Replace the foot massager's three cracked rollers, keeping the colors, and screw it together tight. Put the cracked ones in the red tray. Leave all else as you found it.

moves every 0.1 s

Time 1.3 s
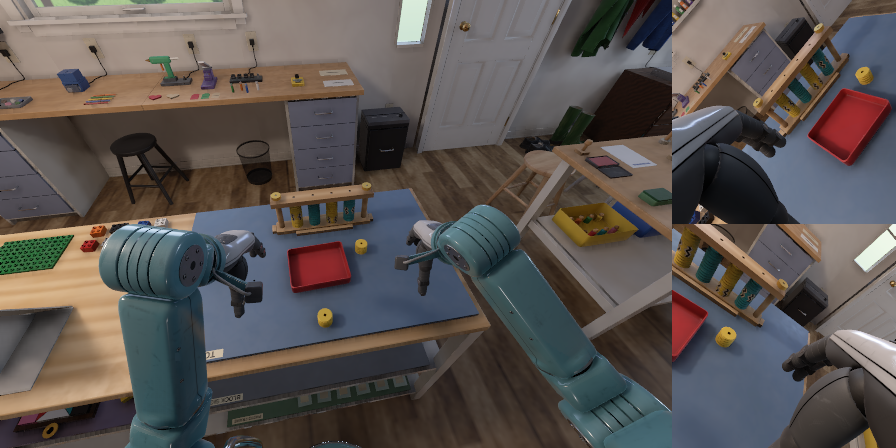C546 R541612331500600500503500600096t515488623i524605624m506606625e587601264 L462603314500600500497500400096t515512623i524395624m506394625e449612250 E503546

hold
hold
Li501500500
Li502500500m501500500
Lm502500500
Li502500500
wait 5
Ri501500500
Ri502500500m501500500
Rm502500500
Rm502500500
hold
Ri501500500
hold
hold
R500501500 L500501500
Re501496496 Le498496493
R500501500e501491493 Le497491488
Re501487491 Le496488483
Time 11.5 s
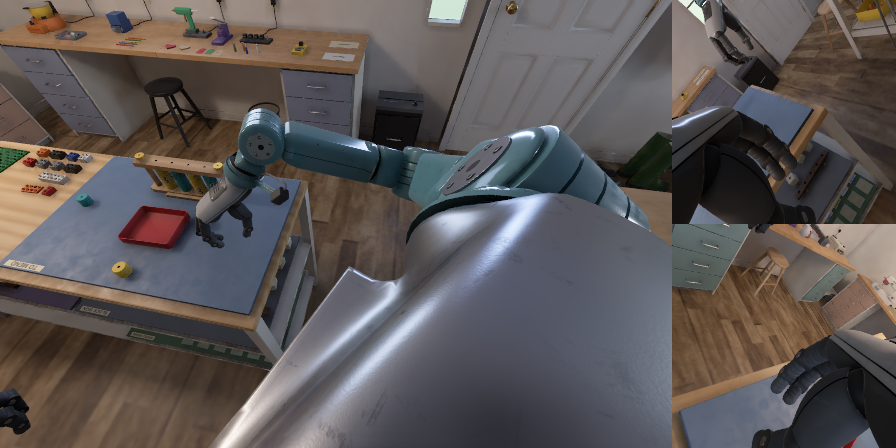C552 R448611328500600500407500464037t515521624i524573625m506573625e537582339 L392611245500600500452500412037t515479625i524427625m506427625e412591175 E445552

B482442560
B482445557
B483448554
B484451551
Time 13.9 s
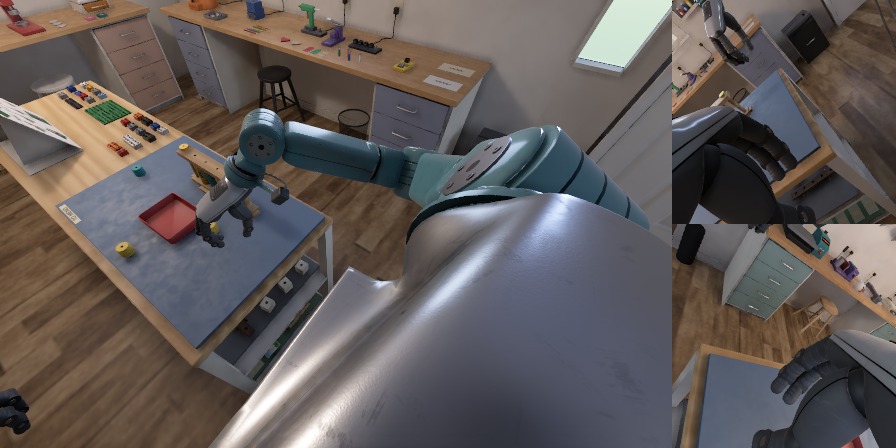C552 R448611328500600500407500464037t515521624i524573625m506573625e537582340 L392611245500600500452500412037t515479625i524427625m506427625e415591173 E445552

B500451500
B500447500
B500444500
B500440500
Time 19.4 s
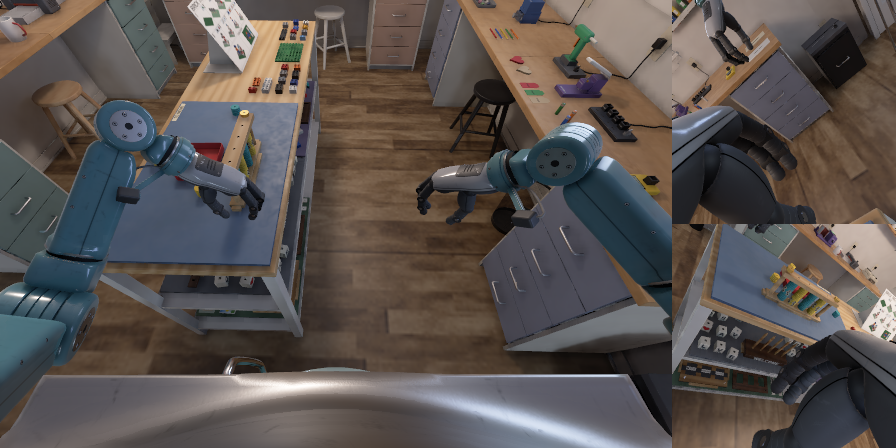C556 R551609332500600500417500556037t515521624i524573625m506573625e614581266 L451610330500600500401500489037t515479625i524427625m506427625e407590270 E500556

B508488515
B511484521
B514480527
B518476533
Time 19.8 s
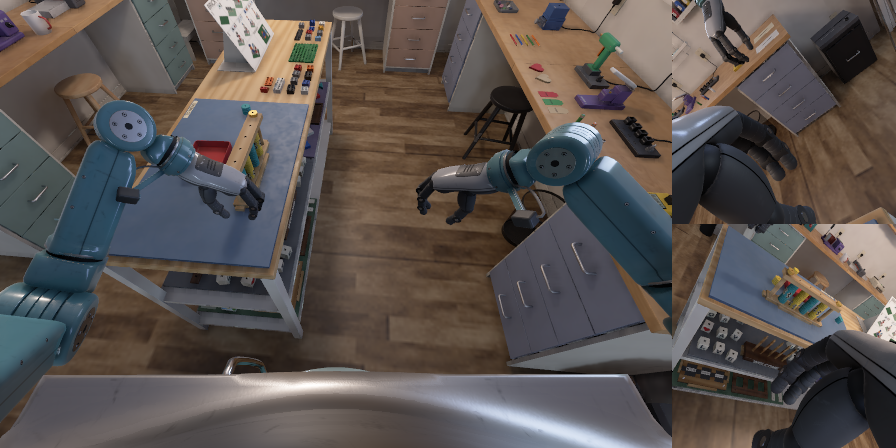C556 R551609332500600500417500556037t515521624i524573625m506573625e613581264 L451610330500600500401500489037t515479625i524427625m506427625e406590270 E500556

B521472538
B523468542
B526465547
B529461552
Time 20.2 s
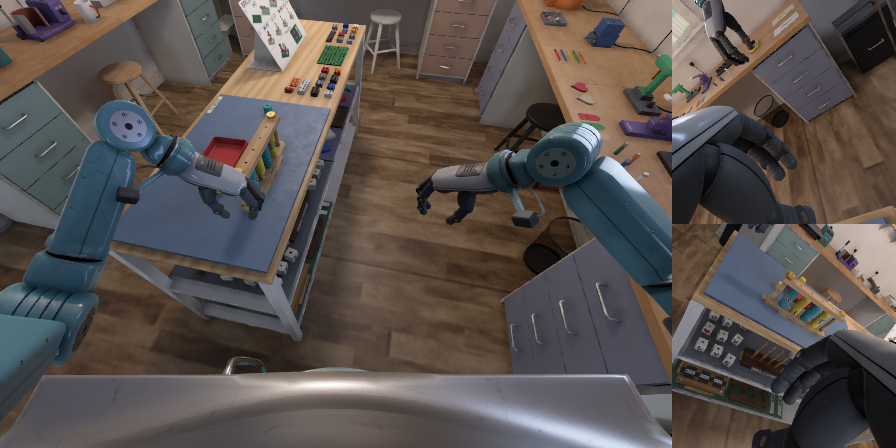C556 R551609332500600500417500556037t515521624i524573625m506573625e612581263 L451610330500600500401500489037t515479625i524427625m506427625e405590271 E500556

B532458557
B534456561
B536453565
B538451568
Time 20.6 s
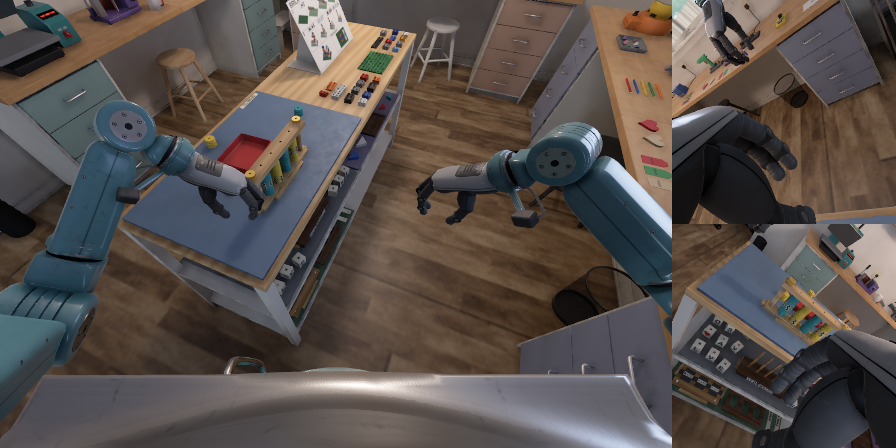C556 R551609332500600500417500556037t515521624i524573625m506573625e612581261 L451610330500600500401500489037t515479625i524427625m506427625e405590271 E500556

B540449570
B542447573
B543445575
B544444577
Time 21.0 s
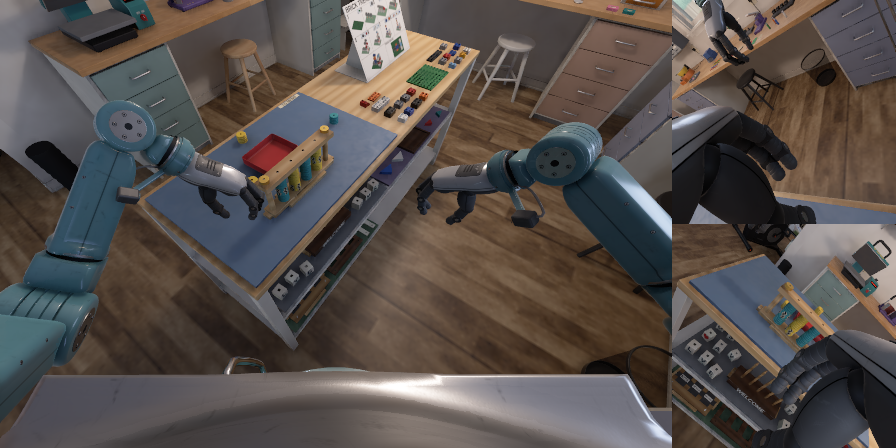C556 R551610332500600500417500556037t515521624i524573625m506573625e611581261 L451610330500600500401500489037t515479625i524427625m506427625e404590270 E500556

B545444578
B545444579
B545443579
B545443579
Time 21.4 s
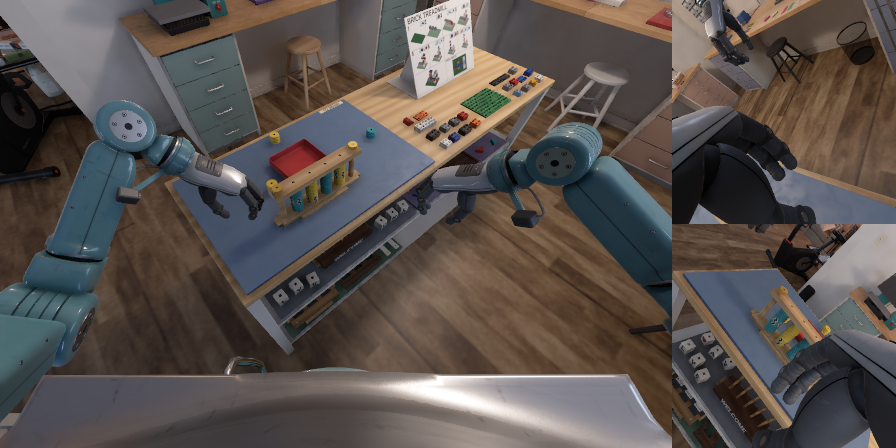C556 R551610332500600500417500556037t515521624i524573625m506573625e611581261 L451610330500600500401500489037t515479625i524427625m506427625e404590270 E500556

B545443579
B544444578
B543445576
B542446574
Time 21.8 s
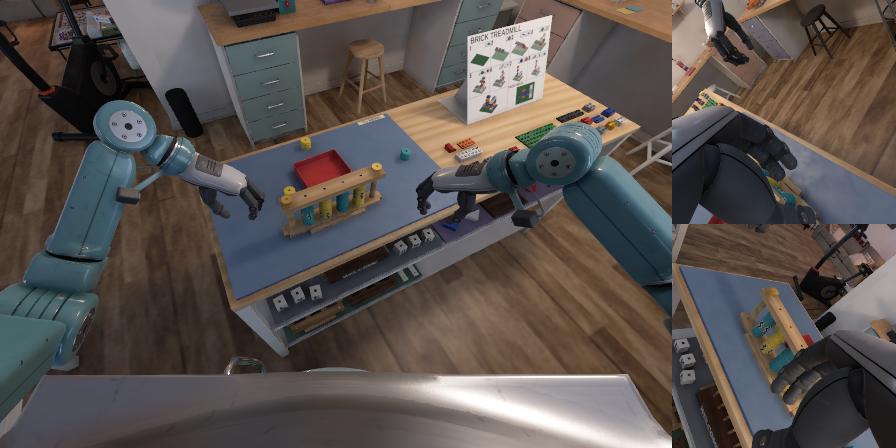C556 R551610332500600500417500556037t515521624i524573625m506573625e611581261 L451610330500600500401500489037t515479625i524427625m506427625e404590270 E500556

B541448571
B539450569
B537452566
B535455562
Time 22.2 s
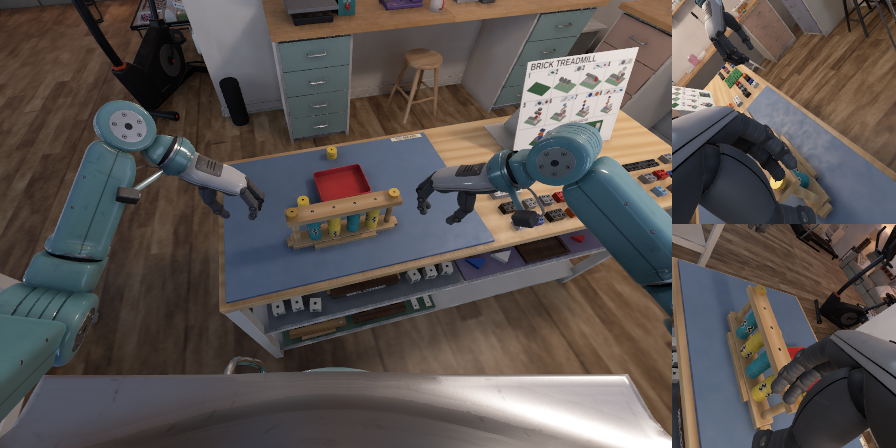C556 R551610332500600500417500556037t515521624i524573625m506573625e612581262 L451610330500600500401500489037t515479625i524427625m506427625e405590270 E500556

B533457558
B530460554
B527463550
B525467545
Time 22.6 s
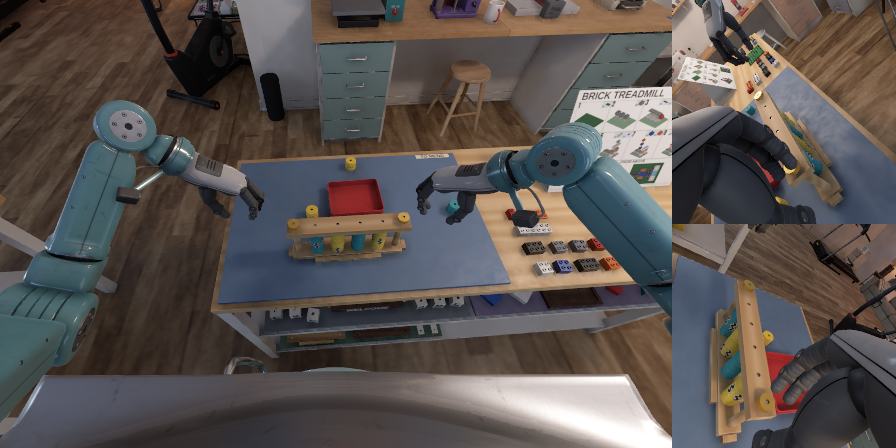C556 R551610332500600500417500556037t515521624i524573625m506573625e613581266 L451610330500600500401500489037t515479625i524427625m506427625e406590270 E500556

B522471540
B519475535
B515478529
B512482523
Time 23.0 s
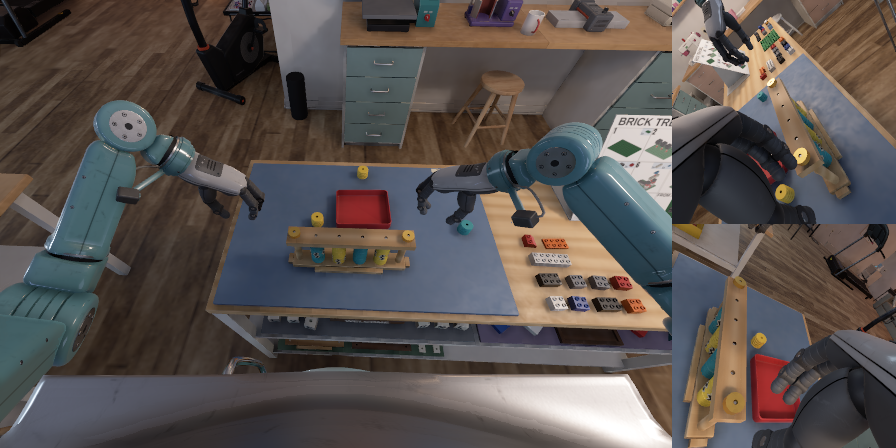C556 R551610332500600500417500556037t515521624i524573625m506573625e614581266 L451610330500600500401500489037t515479625i524427625m506427625e406590269 E500556

B509487518
B506491512
B503495506
hold
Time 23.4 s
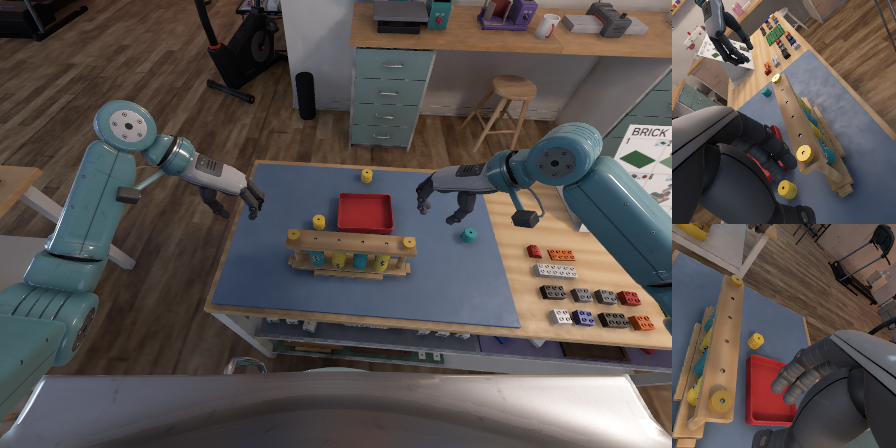C556 R551610332500600500417500556037t515521624i524573625m506573625e614581266 L451610330500600500401500489037t515479625i524427625m506427625e406590270 E500556

hold
hold
hold
hold
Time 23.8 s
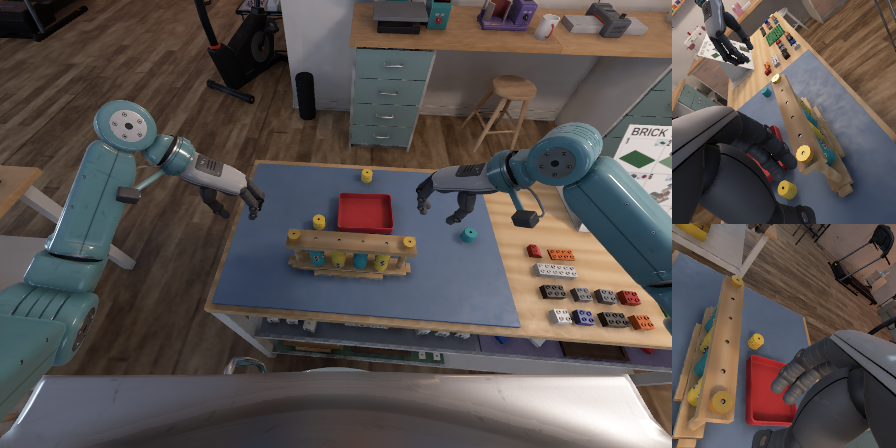C556 R551610332500600500417500556037t515521624i524573625m506573625e614581266 L451610330500600500401500489037t515479625i524427625m506427625e406590270 E500556

hold
hold
B501500500
B506500500
B511500500
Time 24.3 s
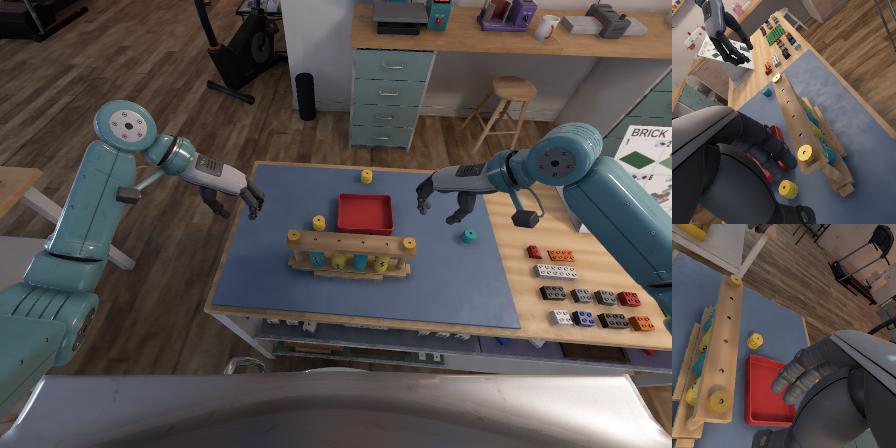C556 R551609332500600500417500556037t515521624i524573625m506573625e614581267 L451610330500600500401500489037t515479625i524427625m506427625e406590270 E500556

B511500500
hold
hold
hold
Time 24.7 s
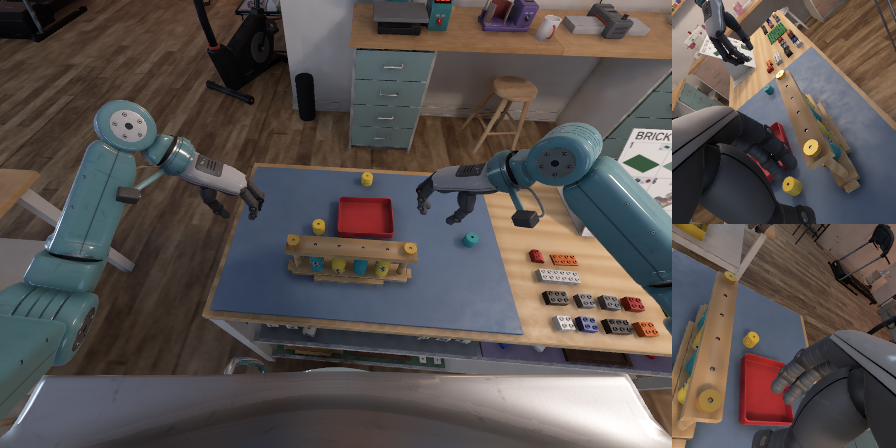C556 R551609332500600500417500556037t515521624i524573625m506573625e614581266 L451610330500600500401500489037t515479625i524427625m506427625e406590270 E500556

R498502498500509500500 L504502499500508500500 B500500500
R496507499500520500500 L508506501500518500500e501491513
R493511497500532500500 L513508500500529500500e500483521
R491512494500541500500 L516509498500537500500e501475529
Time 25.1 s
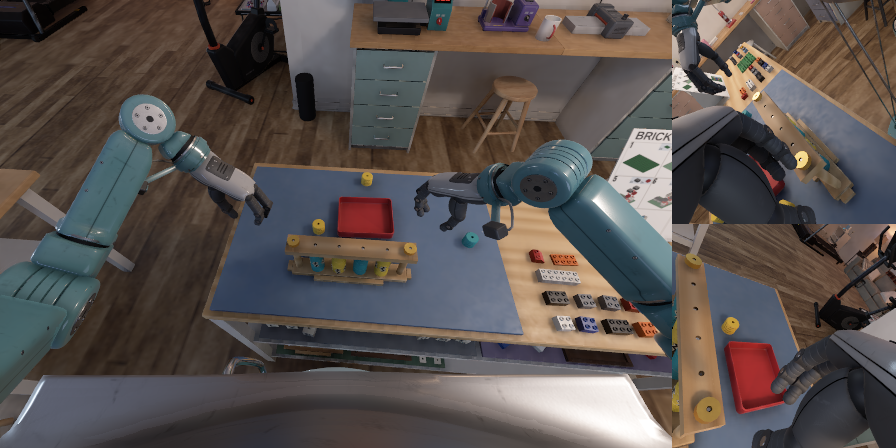C556 R549613331500600500441500581037t515521624i524573625m506573625e612584263 L455612330500600500402500520037t515479625i524427625m506427625e407586275 E500556

R490513493500546500500 L519511498500542500500e509473533
R490515494500549500500 L519512499500544500500e516471535
R490515495501550499500 L520512499500545500500e522469535
R490514494501549499500 L520512499500545499500e528469533
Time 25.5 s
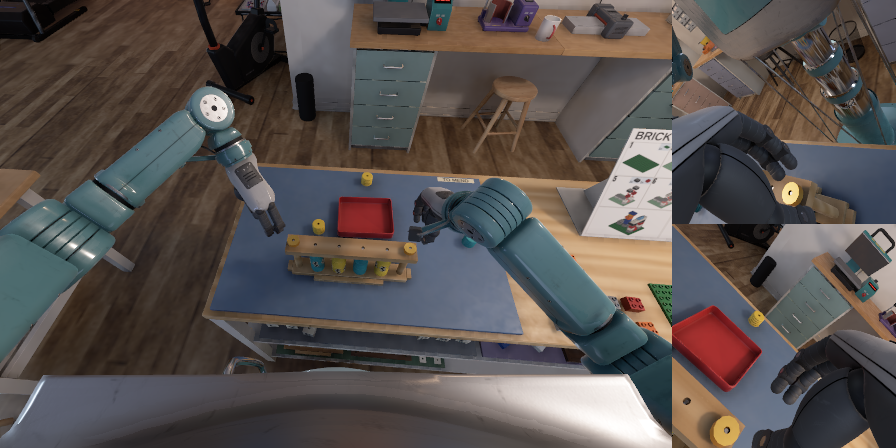C556 R544619328500600500508500600037t515521624i524573625m506573625e598597260 L463617329500600500434500575037t515479625i524427625m506427625e412574289 E500556

R490514493500548500500 L520512498500545499500e534470530
R491514493500545500500 L520512498500545500500e539471526
R492511495500536499500 L518512499500544500500e541476520
R494508496499525499500e466508502 L517511499500541500500e540480515
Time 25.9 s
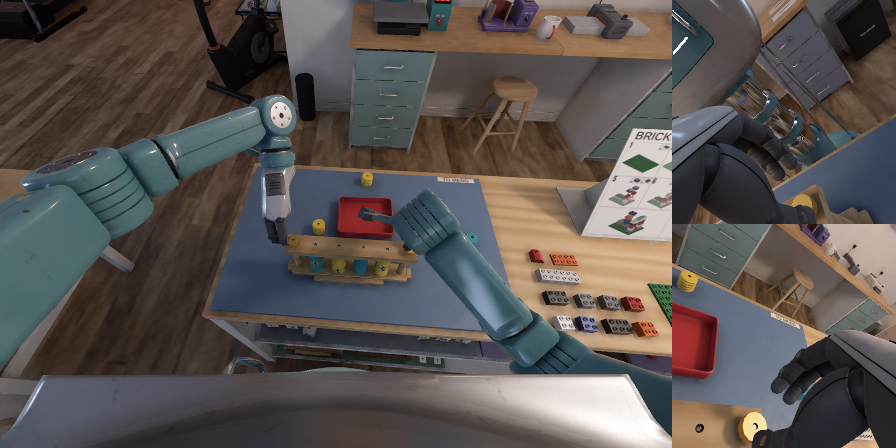C556 R541624326500600501562500579037t515521624i524573625m506573625e577604260 L471622329501600500493501600037t515479625i524427625m506427625e428562301 E500556

R497504498499513499500e480504500 L514509499500532500500e532485509
L510506499500522500500e522491504
L505503499500511500500
hold
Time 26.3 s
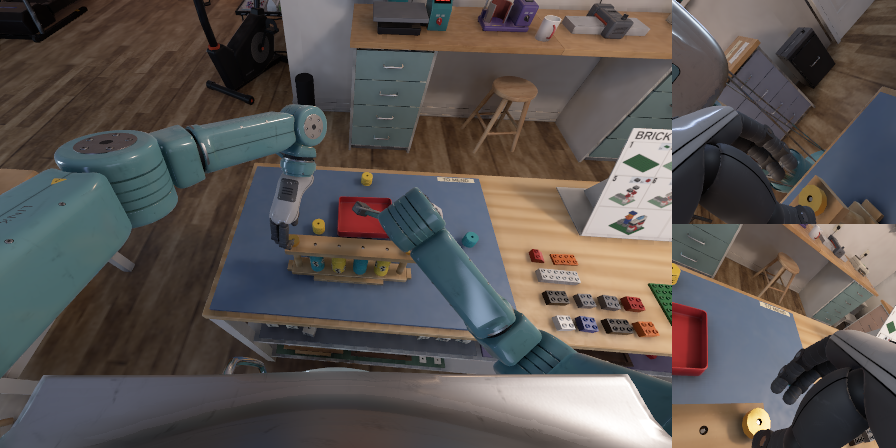C556 R541624325500600500567500574037t515521624i524573625m506573625e572606261 L475624329500600499521501598037t515479625i524427625m506427625e438558304 E500556

hold
L499500500501500500500
hold
R501505500 L500505500
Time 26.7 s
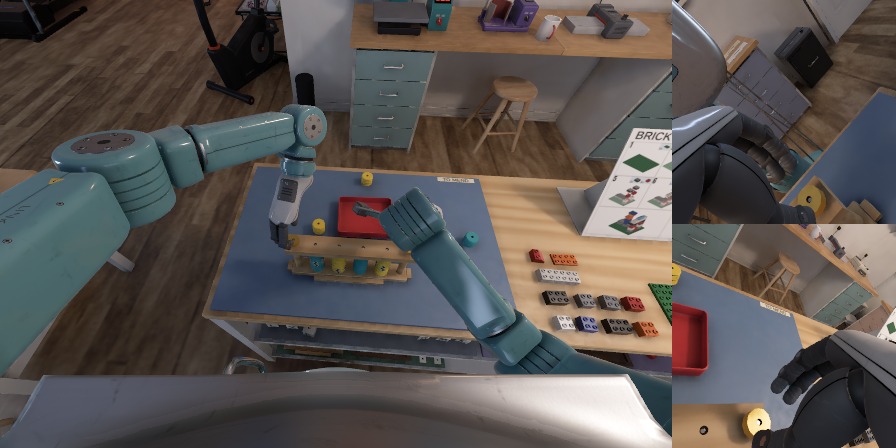C556 R541624325500600500567500574037t515521624i524573625m506573625e572606261 L475624329500600500521500598037t515479625i524427625m506427625e438558304 E500556

R501512500 L501512500
R501518499t500505500i500495500m500495500 L501518500t500494500i500505500m500505500
R500519499m500490500 L501519500
R500515500t500505500i500495500m500495500 L500515499t500494500i500505500m500505500
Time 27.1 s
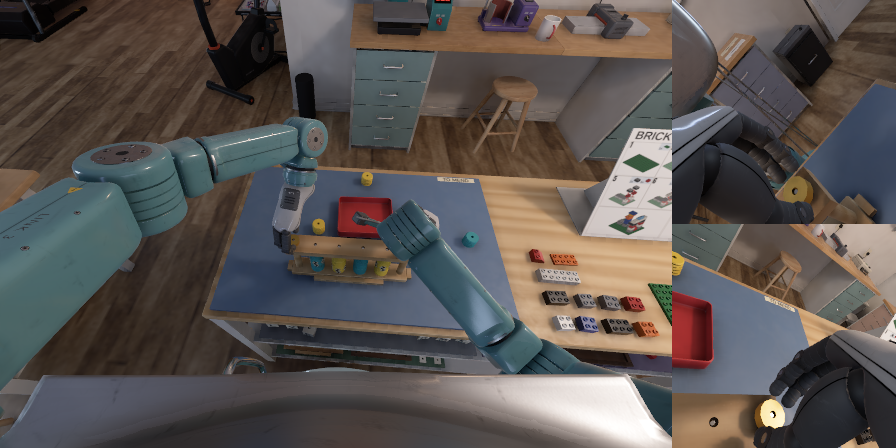C556 R541631325501600500567500574030t515524624i524569625m506569625e573606258 L475631329500600500521500598030t515475625i524431626m506431625e441561303 E500556

R500508500t500505500i500495500m500495500 L500508499t500495500i500505500m500505500
Rt500504500i500495500m500497500 L500503500t500498500i500505500m500505500
Rt500504500 Lt500496499i500501500m500501500
R500500500t500508498i500497499m500496499 Lt501488497i499504499m500504498
Rt501517494i499493497m500493496 Lt502479493i499508497m500507496
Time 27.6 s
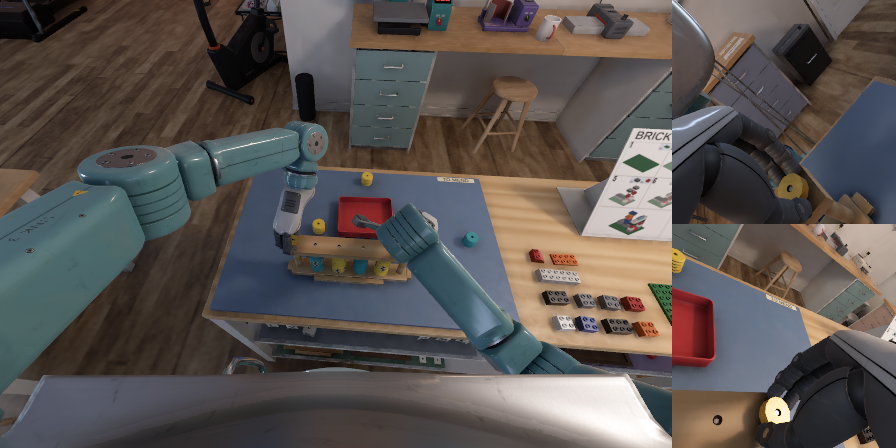C556 R541633325500600500567500574021t515528624i524564625m506564625e573607257 L475633329500600500521500598021t515471624i523436625m506435625e441562302 E500556

Rt502524491i498490496m500489495 Lt502476491i499511496m500510495
hold
Rt502524492i498489497m499488496 Lt503473490i498513496m500513495
R500499500500495500500m499488495 L500499500500495500500
R500499500500486500500 L500499500500486500500
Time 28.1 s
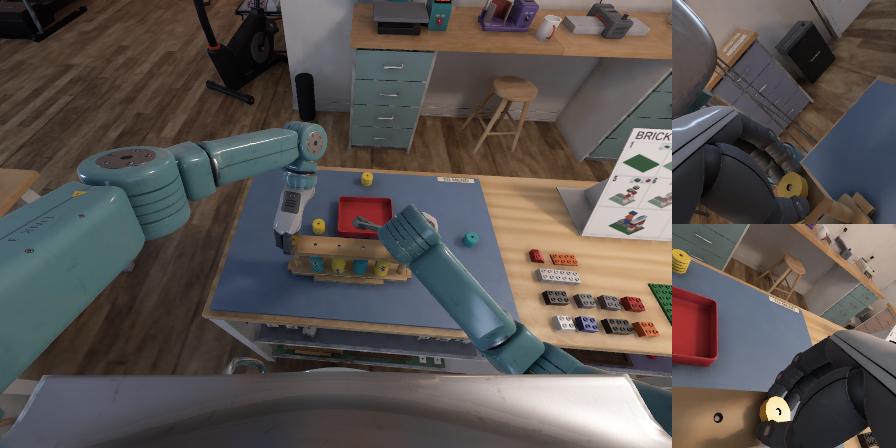C556 R541633325501600500563500578019t515529624i523564625m505563625e574607256 L475633329500600500516500599019t514470624i524436625m507435625e441562302 E500556

R500500500500479500500 L500500500500479500500
R500500500500477500500 L500500500500476500500
R500500500500481501500 L500500500500481500500
L500500500500491500500
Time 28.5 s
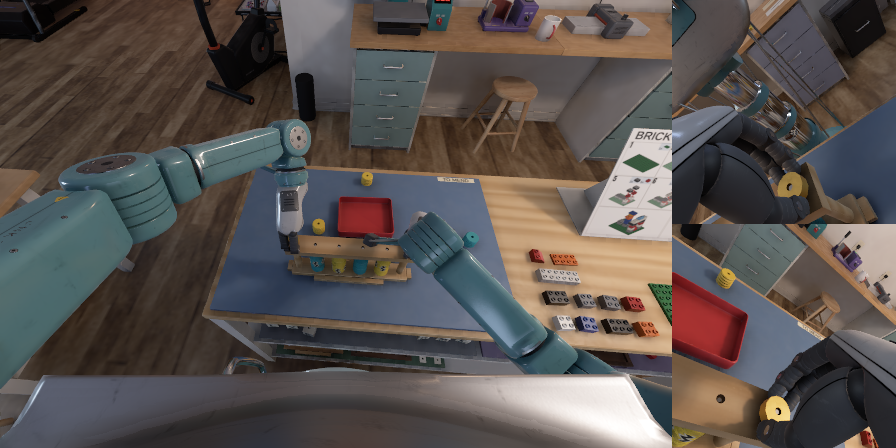C556 R541633325500600500538500592019t516530624i523564625m505563625e583605255 L475633329500600500487500599019t514470624i524436625m507435625e436564301 E500556

Lt504475491
R500499500500500500500t501525491i499487496
hold
R500500500500488500500t501523492i499488496m500489496e516494501 L500500500500488499500t504477492i498512496m499511496
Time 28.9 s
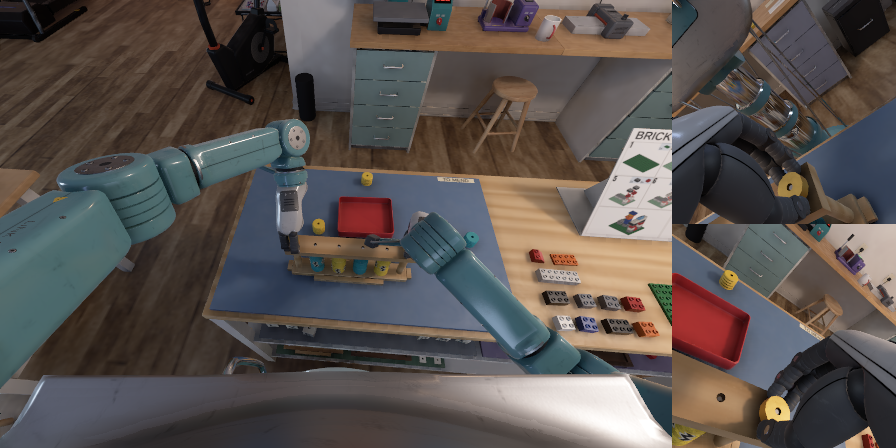C556 R541633325500600500538500593019t516530624i524564625m505563625e584605254 L475633329500600500487500599019t515470624i524436625m507435625e435564301 E500556

R500500501500467500500t500521493i498489497m500490496 L500500500500467500500t504478492i498511496e470502494
R500500500500451500500t500520493 L500500500500452500500t503479493i498510497m499510496
R499500500500446500500i498490497m500491496 L500500500500447500500t503480494m499509497
R499500500500446500500t500519494 L500500500500445500500
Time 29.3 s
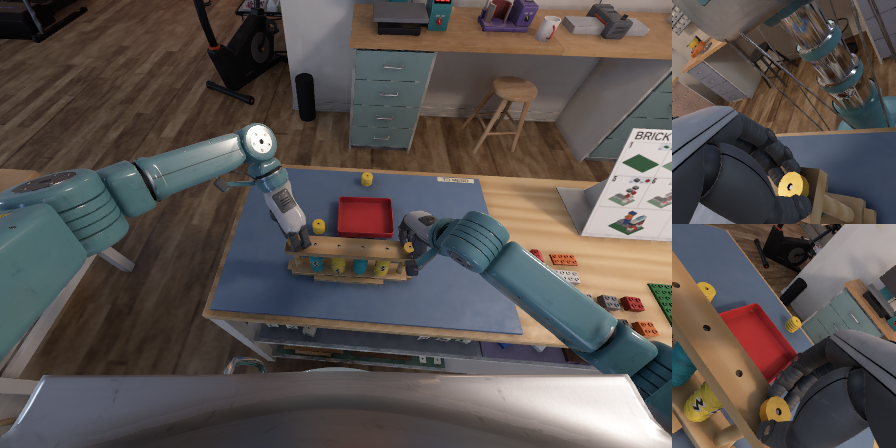C556 R541633325501600500478500598019t515529624i523564625m505563625e602596256 L475633329500600500433499574019t516470624i524436625m506436625e419567297 E500556

R500500500500446501500 L500500500500445499500t502481494m500508497e450504476
R500500500499447501500 L500500500500447499500
R500500500499449501500t501519494i499491497m501492497 L500501501500449500500t501481494i499510497
R500500500500451501500 L499501501500450500500
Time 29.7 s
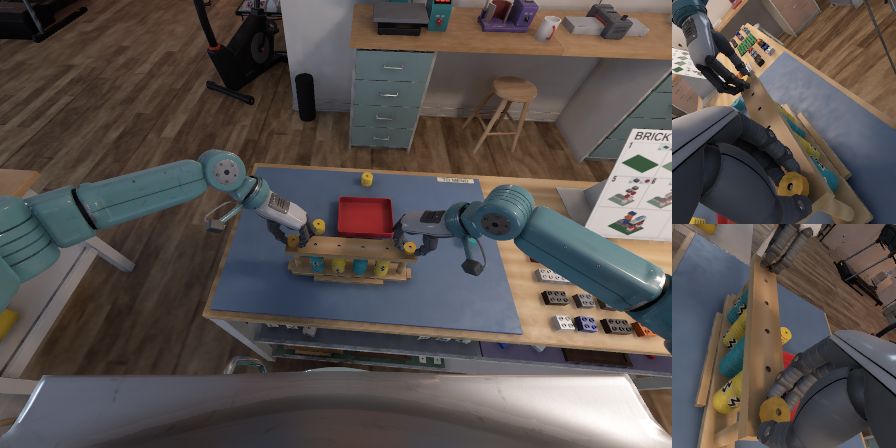C556 R541633325501600500416501554019t515529624i523563625m506563625e614581265 L475633329499600500400499505019t516470624i524435625m506436625e401568286 E500556

R499500500500453501500 L500501500500453499500t501482494e478509478
R499500500500453500500 L501501500500454499500e489527472
R499500500500451500500 L501500500500452500500e502544466
R499500500499448500500 L500500501500447500500e513546468
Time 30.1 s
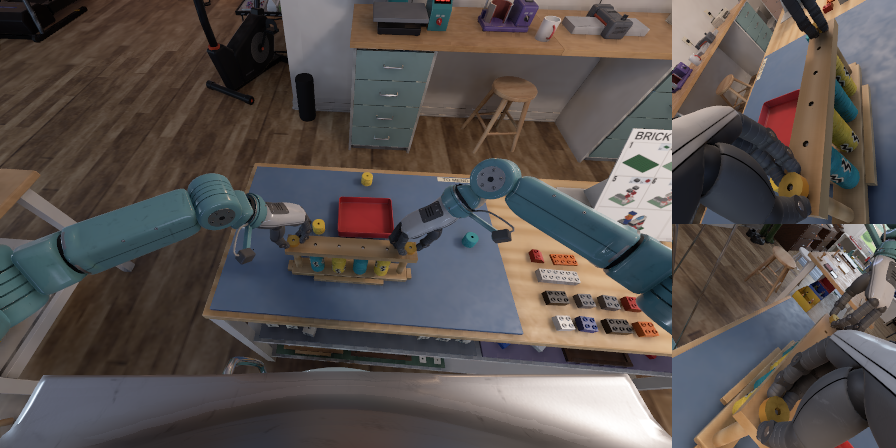C556 R541633325500600501402500479019t515529624i524563625m507563625e609578276 L475633328500600500425499434019t516470624i524436625m506436625e396577275 E500556

R499500500499446500500 L500500502501445500500
R498500500500445500500 L499500502501444500500
R498500499500445500500 L499500502500444500500
R498500499500445499500 L499500502500445501500
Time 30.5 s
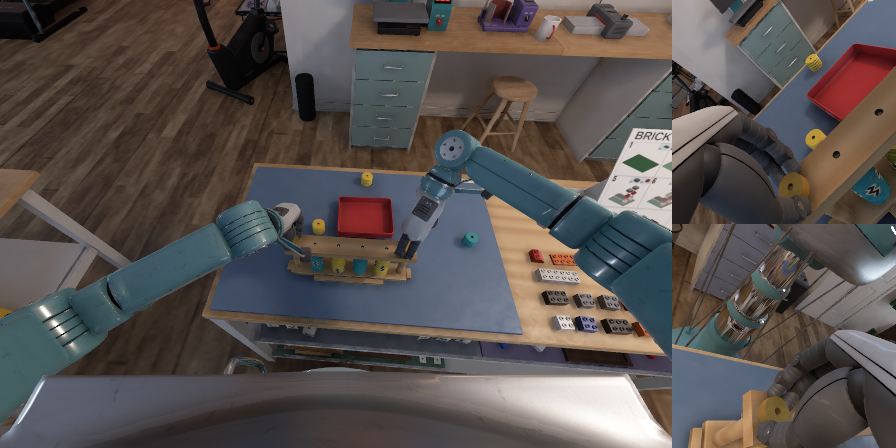C556 R541633325499600500438499421019t515529624i524563625m507563625e594575290 L475633328501600500486500401019t516470624i524436625m506436625e408593267 E500556

R499500499500444499500e463487527 L499500501500445501500
R499500499500446499500t500515495i499493498m499493497e470478525 L499500501500447501500t501485496i498507498m500506498
R499500499500462499500t500506499i500497499m500497499e481480518 L499500500500462501500t500494498i499503499m500502499
R499500499500481499500t500499500i500501500m500501500 L499500500500481501500t499500500i500499500m500499500
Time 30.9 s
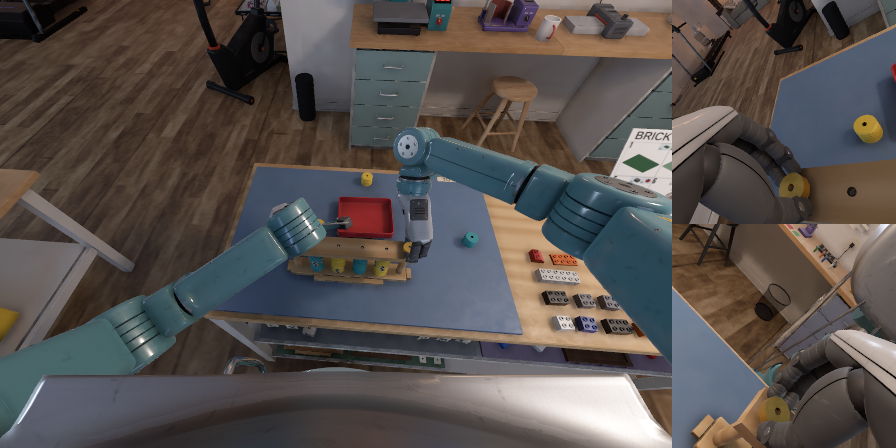C556 R541633325499600500507500400020t515528624i524564625m506564625e581568300 L475633329500600500556500417021t516472624i524436625m507436625e428600268 E500556

R499500499500493499500t500499500i500501500 L499500500500493501500t500501500i501498500m500498500
Rt500498500i500502500m500502500 Lt500501500i500498500m500498500
Rt500498500i500502500m500503500 Lt500501500i500497500m500497500
Rt500495500i500505500m500506500 L500500500500501500500t500504499i500495500m500495500
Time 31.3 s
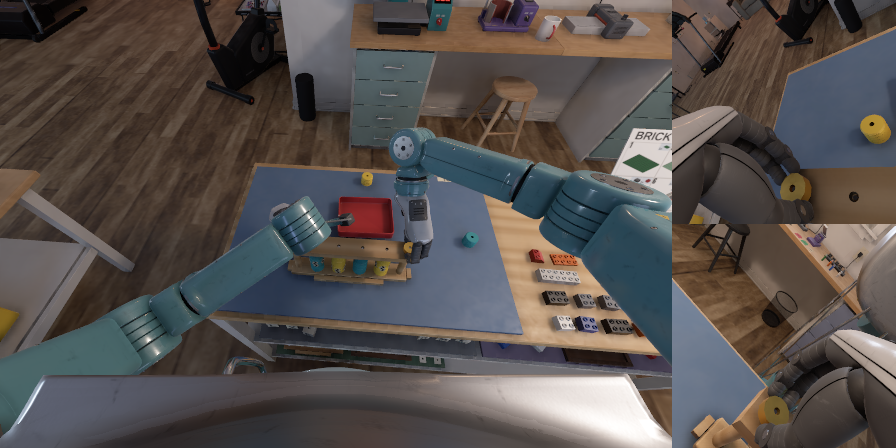C556 R541633325500600500510500401025t516526624i524566625m507566625e580567301 L475633329500600500559500419026t516475625i524433625m507433625e431600268 E500556

R500500500t500494500i500506500m500507500 Lt500506499i500494500m500494500
Lt500506499
Rt500498500i500503500 Lt500503500
R500500500500503500500 L501500500500503500500m500498500
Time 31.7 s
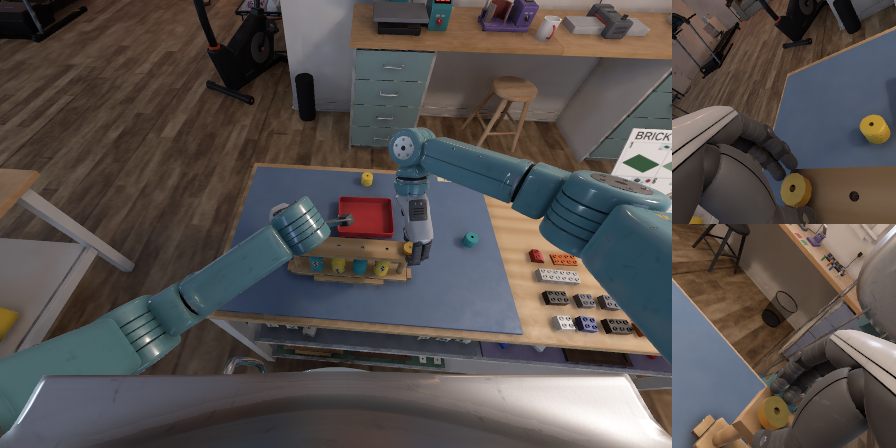C556 R541633325500600500510500401036t515521624i524572625m507572625e580567301 L475633329500600500559500419037t516480624i524428625m507428625e430600268 E500556

R500497500500522500500e514499496 L501498500500522500500i500499500
R500495500500545500500 L500495500500545500500e452487501
R500496499500557500500 L500496500500557500500e440478501
R500498499500560501500 L500498499500560500500e443472502
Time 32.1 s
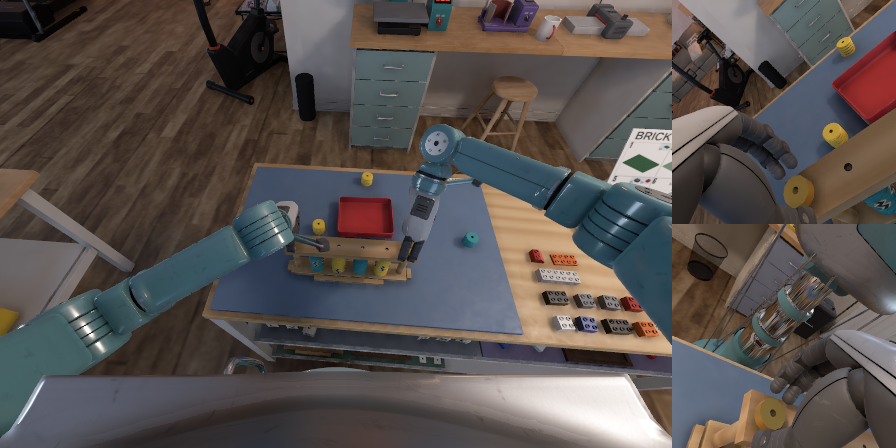C556 R541631325500600500448500414036t515521624i524572625m507572625e591568296 L475631329499600500498500400038t516480624i524427625m507427625e415596268 E500556

R501499499500560501500 L501500498499561500500
R501500500500560501500 L500500499499560499500
R500500500500556501500 L500499500499556499500
R500500500500551501500 L500498500500551498500
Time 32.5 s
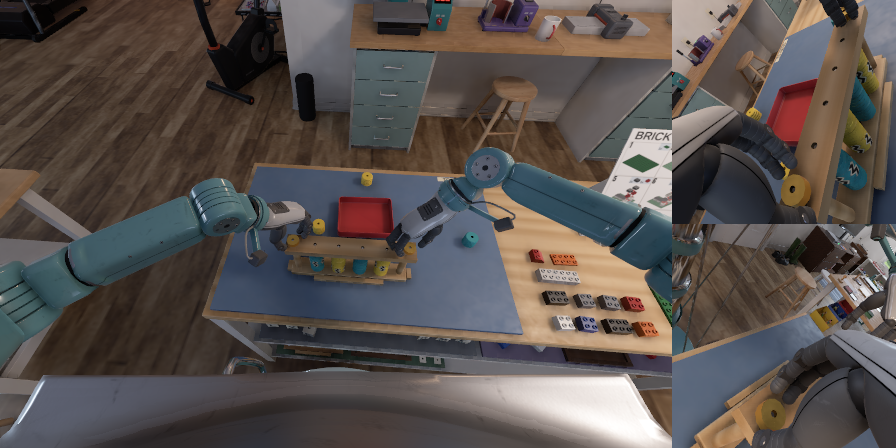C556 R541631325501600500404501472036t515521624i524572625m507572625e609571282 L475631328498600500431499428038t516480624i524427625m507427625e398582272 E500556

R500500499500549501500 L500499500500549499500e494470523
R500500499500548501500 L499500501499548499500
R499499499500547501500e511514470 L499499501499548499500
R498499499500549501500e496536464 L500499500499550499500
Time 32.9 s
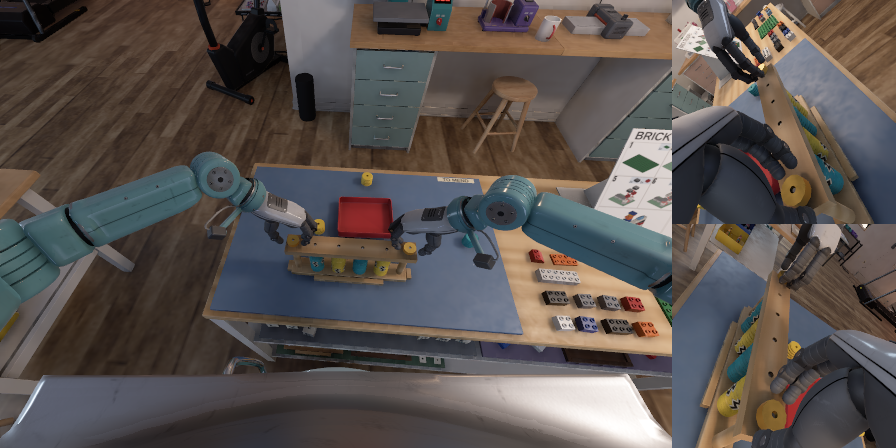C556 R541631324500600500413500549036t515521624i524572625m507572625e617572271 L475631328499600500400499499038t516480624i524427625m507427625e399573281 E500556

R500500500500553500500e485545464 L501499500500553500500
R502500500500557499500 L501499500500557500500
R502500501500560499500 L501500500500559500500
R501500501501561500500 L501500500500560500500
